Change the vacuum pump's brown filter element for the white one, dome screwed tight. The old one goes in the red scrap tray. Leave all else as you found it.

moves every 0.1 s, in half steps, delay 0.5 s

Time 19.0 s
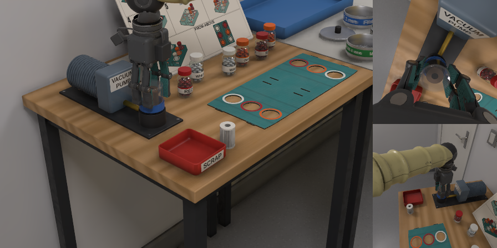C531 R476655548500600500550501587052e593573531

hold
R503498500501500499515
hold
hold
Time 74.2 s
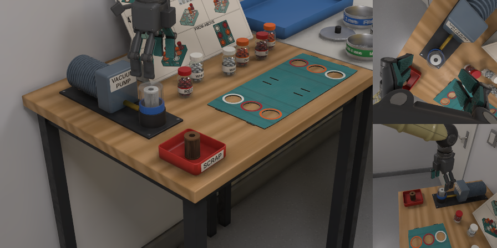C531 R480635546499600500538500592106e574536483

Re500502500
hold
hold
hold
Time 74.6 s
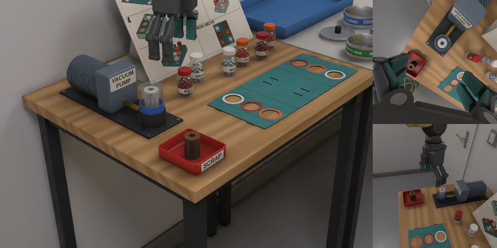C531 R491625539499600500538500592112e583522476

hold
hold
hold
hold
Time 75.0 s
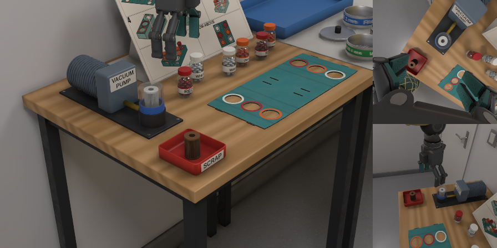C531 R492624539500600499538501592112e583522475

hold
hold
hold
hold
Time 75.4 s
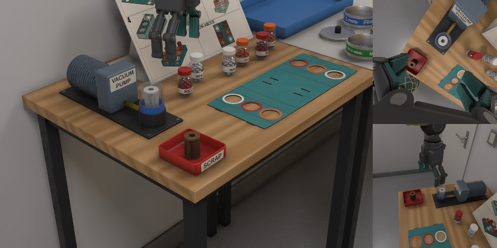C531 R492624539500600499538501592112e583522475

hold
hold
hold
hold
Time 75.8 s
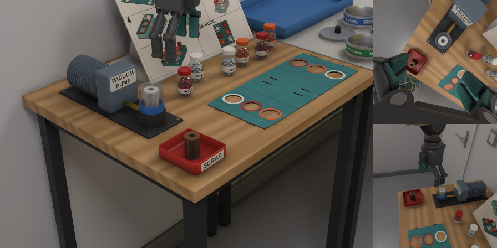C531 R492624539500600499538501592112e583522475

done
